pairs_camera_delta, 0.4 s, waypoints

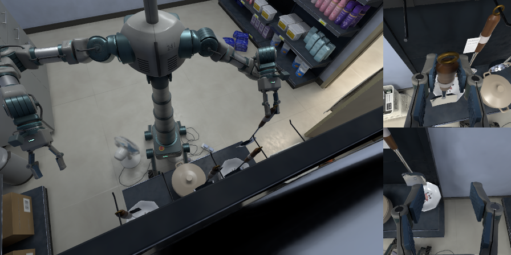R -462 141 624, 31 94 15, -91 34 -25, 60. L 321 -66 762, 14 99 7, -98 15 -16, 26. Camera 1944, 6 -49 -87

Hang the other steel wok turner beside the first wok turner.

R: position x=-1 y=+2 z=+0 rotation rx=+0.1 ry=+0.0 rz=-0.1 | L: position x=-69 y=+9 z=-53 rotation rx=-0.4 ry=+0.5 rz=+0.3 grip=-25
